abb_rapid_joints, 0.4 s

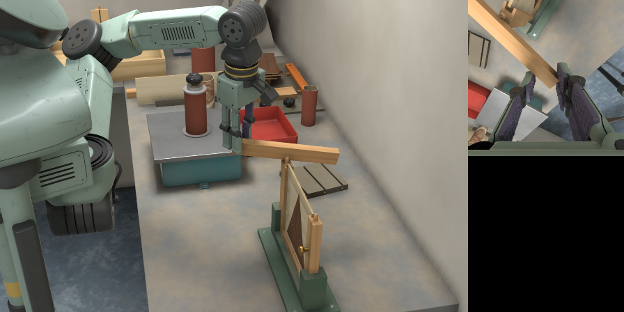R joints -68 114 58 119 56 107 13, 566 15 261, 2 7 -100, -96 -28 -4, 31. Torso joints 620. Base. Camera -9 -918 889, 44 73 -52, 86 -52 0
MoveAbsJ [-68.3,113.6,57.6,118.6,56.0,106.8,12.6], vmax, fine, tool0;
g_MoveTo 30.8;
Set_torso [619.8];
Set_base [0.0,0.0,0.0];

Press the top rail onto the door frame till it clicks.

MoveAbsJ [-71.5,115.4,58.0,119.3,53.3,103.3,0.3], vmax, fine, tool0;
g_MoveTo 0.2;
Set_base [0.0,-0.2,0.0];
